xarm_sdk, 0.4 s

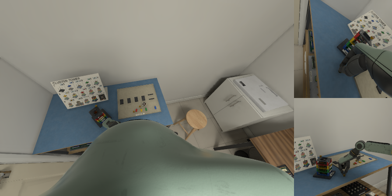R 403 253 38, 5 -5 -100, 69 72 0, 0, tips 19 49 148, 22 64 150, 8 53 82, -14 50 73. Base. Camera 97 -14 941, 52 -11 -85, -20 -98 0
arm.set_servo_cartesian([403.2, 252.9, 38.2, 179.8, 4.1, 136.2])
arm.set_gripper_position(0)
arm.move_thumb(19.2, 49.1, 148.4)
arm.move_index(22.3, 64.4, 150.3)
arm.move_middle(8.3, 52.9, 81.8)
arm.move_ring(-13.6, 49.6, 72.5)
base.move(0.0, 0.0, 0.0)

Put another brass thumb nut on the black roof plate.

arm.set_servo_cartesian([404.4, 252.5, 38.5, 179.5, -12.1, 136.0])
arm.move_thumb(20.0, 52.9, 147.4)
arm.move_index(23.1, 60.8, 149.2)
arm.move_middle(8.3, 53.0, 81.9)
arm.move_ring(-13.6, 49.7, 72.3)
